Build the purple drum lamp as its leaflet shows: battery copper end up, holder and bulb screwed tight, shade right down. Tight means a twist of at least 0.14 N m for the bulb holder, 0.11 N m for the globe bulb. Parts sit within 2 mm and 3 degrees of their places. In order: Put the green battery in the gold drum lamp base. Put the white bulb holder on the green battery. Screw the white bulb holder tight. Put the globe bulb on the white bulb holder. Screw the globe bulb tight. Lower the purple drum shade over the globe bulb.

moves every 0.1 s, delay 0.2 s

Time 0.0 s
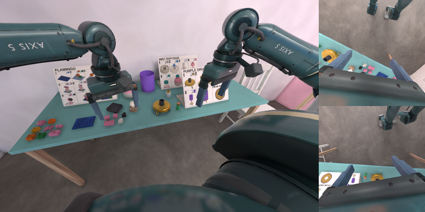C540 R547561329501600500415500448110e611535305 L466566319500600500415500448110e414510265 E468540

hold
B501499500
B503497498
B506493496
B509489495
B513485493
B516482491
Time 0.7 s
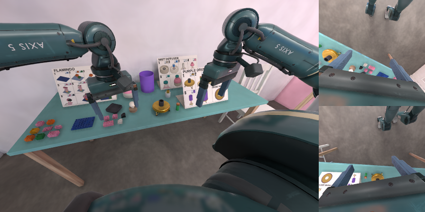C540 R547561329501600500415501448110e611535305 L466566319500600500415500448110e414510265 E468540

B518478490
B520475489
B523473487
B525470485
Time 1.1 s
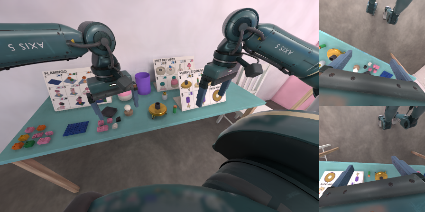C540 R547561329501600500415500448110e611535305 L466566319500600500415500448110e414510265 E468540

B527467484
B529465484
B531464483
B532462482
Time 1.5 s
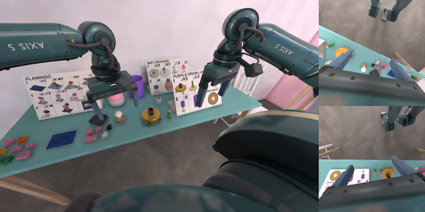C540 R547561329501600500415500448110e611535305 L466566319500600500415500448110e414510265 E468540

B533460481
B533459480
B534459480
B534459480
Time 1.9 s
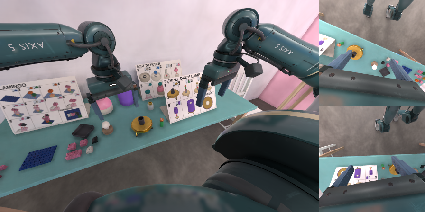C540 R547561329501600500415500448110e611535305 L466566319500600500415500448110e414510265 E468540

B534460481
B533460481
B533460481
B532461481
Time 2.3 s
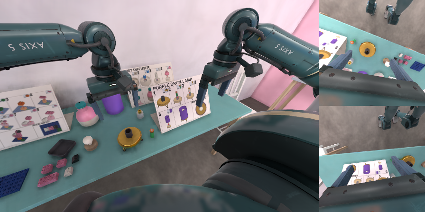C540 R547561329501600500415500448110e611534304 L466566319500600500415500448110e414510265 E468540

B531463482
B530464483
B528467484
B526469485
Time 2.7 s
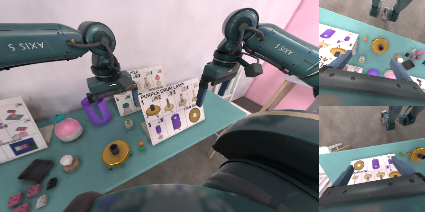C540 R547561329501600500415500448110e611535304 L466566319500600500415500448110e414510265 E468540

B523472487
B521474488
B518478490
B516481491
